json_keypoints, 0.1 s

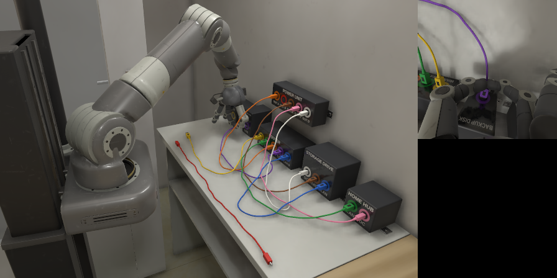R 546 470 44, 11 -15 -98, -27 95 -18, 0, tips 0 -12 158, 30 124 157, 0 7 161, -30 127 155. Camera 123 -699 648, 22 85 -47, 97 -25 0
{"arm": {"points": [532.8, 488.8, 162.0, 549.0, 460.9, 46.0, 543.6, 479.8, 42.4], "thumb": [0.0, -11.8, 158.0], "index": [30.3, 124.5, 157.2], "middle": [0.0, 7.3, 160.6], "ring": [-30.3, 126.6, 155.2]}}

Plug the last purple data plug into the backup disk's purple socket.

{"arm": {"points": [540.4, 488.0, 163.7, 557.5, 460.3, 47.8, 552.1, 479.3, 44.2], "thumb": [0.0, 6.6, 144.7], "index": [30.3, 126.0, 155.7], "middle": [0.0, -22.6, 136.5], "ring": [-30.3, 125.7, 156.0]}}
